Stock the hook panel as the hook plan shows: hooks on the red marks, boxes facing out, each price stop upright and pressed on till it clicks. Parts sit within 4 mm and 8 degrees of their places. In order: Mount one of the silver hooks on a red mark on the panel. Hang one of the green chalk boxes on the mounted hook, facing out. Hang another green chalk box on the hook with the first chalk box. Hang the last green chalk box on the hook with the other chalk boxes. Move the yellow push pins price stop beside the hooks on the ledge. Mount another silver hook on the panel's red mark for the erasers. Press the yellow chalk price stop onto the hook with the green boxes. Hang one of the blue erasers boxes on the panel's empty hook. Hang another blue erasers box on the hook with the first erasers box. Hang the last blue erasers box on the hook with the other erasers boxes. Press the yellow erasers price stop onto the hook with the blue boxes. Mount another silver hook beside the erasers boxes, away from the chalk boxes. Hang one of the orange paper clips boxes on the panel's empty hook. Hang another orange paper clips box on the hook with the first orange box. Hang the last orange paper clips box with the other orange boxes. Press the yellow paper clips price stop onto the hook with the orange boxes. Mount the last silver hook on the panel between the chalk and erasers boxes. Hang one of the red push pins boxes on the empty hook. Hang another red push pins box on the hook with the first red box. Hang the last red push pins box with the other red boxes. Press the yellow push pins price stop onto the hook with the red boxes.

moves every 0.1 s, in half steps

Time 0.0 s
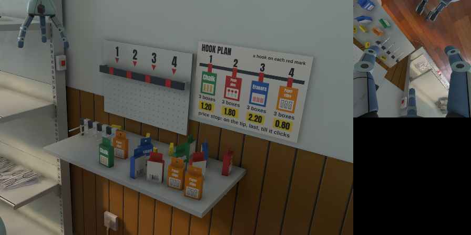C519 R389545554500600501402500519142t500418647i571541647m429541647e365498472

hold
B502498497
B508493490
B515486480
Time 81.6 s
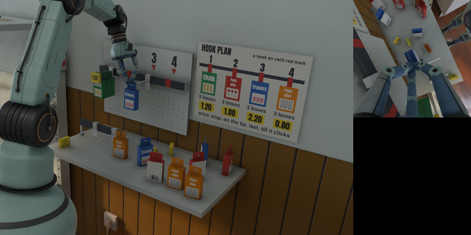C519 R460581582529593477404529497000t500493646i507505647m494503646e419505514

R514498521503500496500
R517498526507500495500
R520498531516500489500
R522500535523500484500
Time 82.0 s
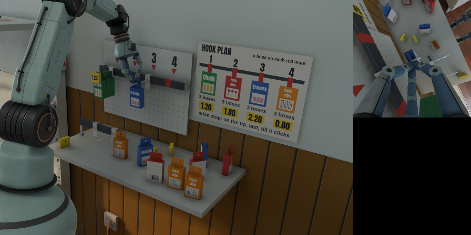C519 R464581588534593485406535500000t500493646i507505647m494503646e420507516

R521498537528500483500
R521498537528500483500
R519500528521500486500
R514500521516498491500
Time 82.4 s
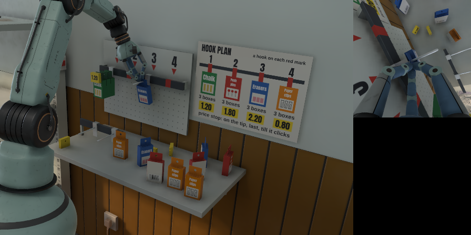C519 R469581596544590500410544506000t500493646i507505647m494503646e419505514

R509500516511498494500
R508498512
R505500507502500498500i485490490
R502500502
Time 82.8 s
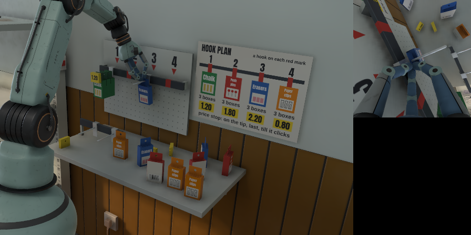C519 R470581598546589504411545508000t500493646i507505647m494503646e419505514

hold
hold
Rt500507496i489492493m510495494
Rt500503499i496497498m503498498
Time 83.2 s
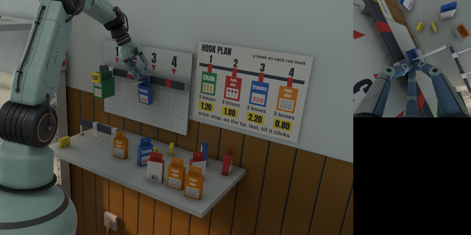C519 R470581598546589504411546508000t500493647i508505647m494503646e419505514

Rt500499500i501501500m499501500
Rt500497500i503502500m497502500
Rt500495500i504502500m496503500
Rt500494499i504502499m496503500
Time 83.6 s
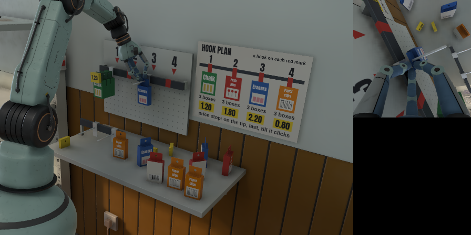C519 R470580598546589504411546508007t500488647i511507647m491505646e419505514

Rt500495500
Rt500498500i501500500m496502501
R500498502m496502501
R497490504
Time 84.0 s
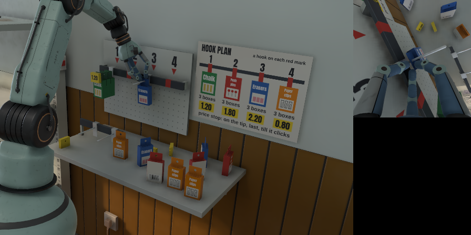C519 R470580598546589504411546508012t500485647i513507647m489508646e419505514

R491480502m496501501
R487470495500504502500
R485466481501508504500m500500501
R504476458505518515500m501499500
